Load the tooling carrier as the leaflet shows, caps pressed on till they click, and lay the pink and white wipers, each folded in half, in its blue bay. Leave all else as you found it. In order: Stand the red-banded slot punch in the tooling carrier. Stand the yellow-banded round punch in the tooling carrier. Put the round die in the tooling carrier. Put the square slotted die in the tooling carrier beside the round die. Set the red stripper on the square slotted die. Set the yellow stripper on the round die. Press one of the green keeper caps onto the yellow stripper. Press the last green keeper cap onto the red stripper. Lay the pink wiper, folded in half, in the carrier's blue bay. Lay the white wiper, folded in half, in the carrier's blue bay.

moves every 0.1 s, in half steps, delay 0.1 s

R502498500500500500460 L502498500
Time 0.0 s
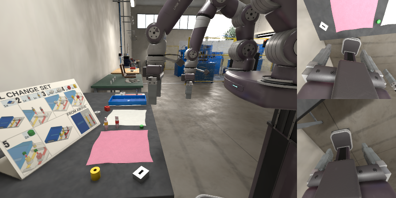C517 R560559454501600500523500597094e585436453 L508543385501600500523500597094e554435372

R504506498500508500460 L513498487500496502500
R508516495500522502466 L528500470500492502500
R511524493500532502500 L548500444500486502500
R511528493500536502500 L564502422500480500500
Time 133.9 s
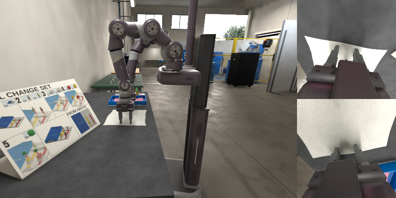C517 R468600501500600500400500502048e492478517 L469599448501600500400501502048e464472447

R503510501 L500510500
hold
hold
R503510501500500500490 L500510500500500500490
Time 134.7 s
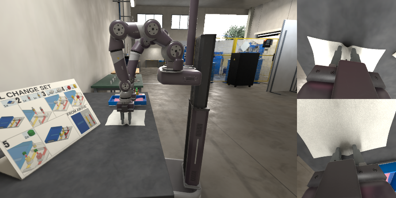C517 R469600501500600500400500502030e492479517 L469599448501600499400501502023e464472447

R496512501501500502490 L496512501501500502490
R498512501499500503490 L498512501501500502490
R498512501498500501490 L498512501500500500490
R498512501500500500490 L496512499500500500493
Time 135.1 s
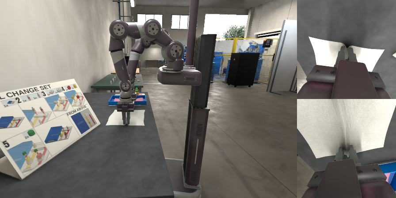C517 R469600500500600500400500502013e492479517 L470599448501600499400501502013e464472447

R496512501500500500494 L496512499501500502493
R496512501498500501494
hold
hold
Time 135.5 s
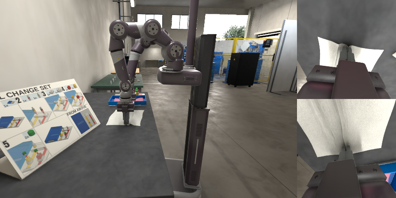C517 R468600500500600500400500502003e492479517 L470599448500600500400500502005e464472447

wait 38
L496512499
hold
R499510503 L496510499
R499508503 L496508499
hold
hold
R499482503 L496482499500500500500
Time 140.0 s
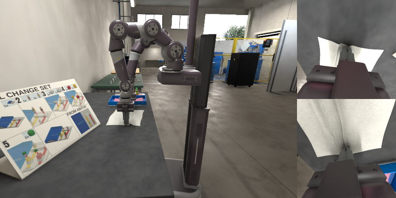C517 R468600500500600500400500502003e492479517 L470599448500600500400500502004e464472447

R498454501500498500500 L496452499
R500418500501496502500 L499418503500498500495
R507398502 L501398504
R520398504500508500500 L493398504500508500500
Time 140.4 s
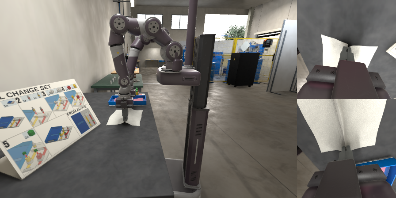C517 R467588500499600500400499500003e496466519 L468587448501600500400501501002e470457448

R528414504499520498500 L481412506500520500500
R532430507501532497500 L468426512500530500500
R533438511501538497500 L462436520500536500500
R533444519501540497500 L460442534499540498500
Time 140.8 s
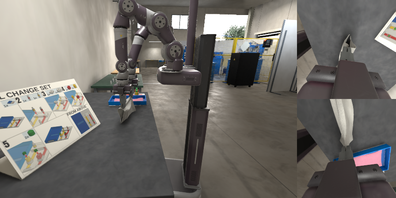C517 R473571501499600500401500517003e504452523 L464570450500600500401500516002e478443452

R533450525500538500500 L462448546500540500500
R533460531500538500500 L464458558500540500500
R531470536499540498500 L464468566500540500500
R525480540499540498500 L462478573500540500500
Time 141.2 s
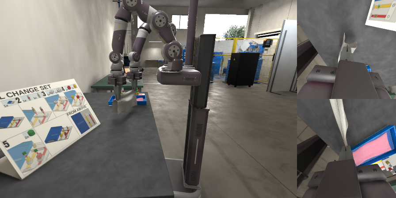C517 R480561507499600499412500547003e511444528 L455560461501600499412501547002e481438461

R524486541501538497500 L462484579501538502500
R523490539501538497500 L464490583501538502500
R522494537502538499500 L466492584501540502500
R522496535502538499500 L469494586502540499500
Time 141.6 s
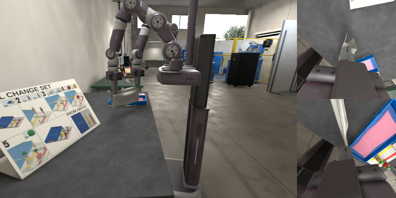C517 R483558514500600499426500567003e514440533 L448558475500600499426501567002e480439471

R519494534500538500500 L469494588503538501500
R517494532500540500500 L472494589501540502500
R514496531499540498500 L473496593501540502500
R512500530501538497500 L475500592501540502500
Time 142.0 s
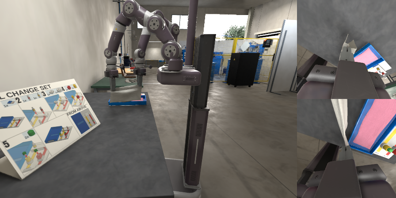C517 R487557521499600499451500587003e516438537 L441557496501600499451501587002e479443482

R511506528502538499500 L477506593503540501500
R510514524500538500500 L481512590503538501500
R507520521500538500500 L486520588503538501500
R505528517501538497500 L488528586501538502500
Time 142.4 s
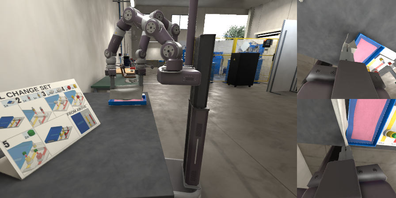C517 R488559526499600499474501596003e515439539 L438559512501600499473501596002e477450492

R503536516500534500500 L490536581501536502500
R500546534500520500500 L494546573503522501500
R500554552 L495554569503508501500
R499558563 L494558567
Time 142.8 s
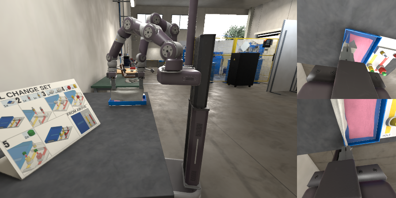C517 R488569533500600499493501600003e508445540 L436568530501600499493501600002e475462502

R498560566 L496560566
R498560566503500501500 L495560564
R498558566 L495558564
R497558564 L497558562
